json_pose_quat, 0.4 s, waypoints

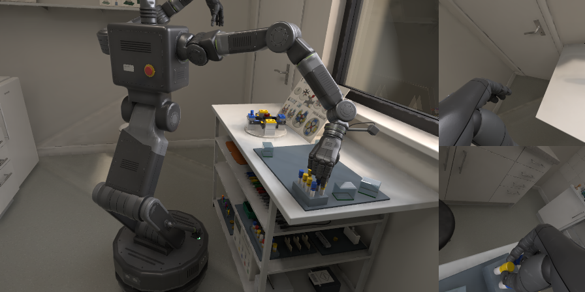R -179 -759 916, 0 0 -100, -98 20 0, 5, tips 15 32 125, 16 60 126, 7 44 74, -10 40 66, -21 39 60. L 498 -69 1339, 0 0 -100, -100 0 0, 96, tips 15 12 123, 21 -106 124, 4 -106 125, -13 -107 122, -28 -104 102. Base. Camera -1015 -754 1367, 84 36 -41, 41 -91 4
{"right": {"position": [-0.179, -0.759, 0.916], "rotation": [0.000, -0.634, 0.773, -0.002], "gripper": 0.005, "thumb": [0.015, 0.032, 0.125], "index": [0.016, 0.060, 0.126], "middle": [0.007, 0.044, 0.074], "ring": [-0.010, 0.040, 0.066], "little": [-0.021, 0.039, 0.060]}, "left": {"position": [0.498, -0.069, 1.339], "rotation": [0.000, -0.707, 0.707, -0.002], "gripper": 0.096, "thumb": [0.015, 0.012, 0.123], "index": [0.021, -0.106, 0.124], "middle": [0.004, -0.106, 0.125], "ring": [-0.013, -0.107, 0.122], "little": [-0.028, -0.104, 0.102]}, "base": [0.000, 0.000, 0.000]}

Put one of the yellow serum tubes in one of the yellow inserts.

{"right": {"position": [-0.179, -0.759, 0.920], "gripper": 0.000, "thumb": [0.017, 0.045, 0.121], "index": [0.018, 0.049, 0.122], "middle": [0.007, 0.044, 0.069], "ring": [-0.010, 0.040, 0.061], "little": [-0.020, 0.039, 0.057]}, "left": {"rotation": [0.000, -0.708, 0.707, 0.001]}}
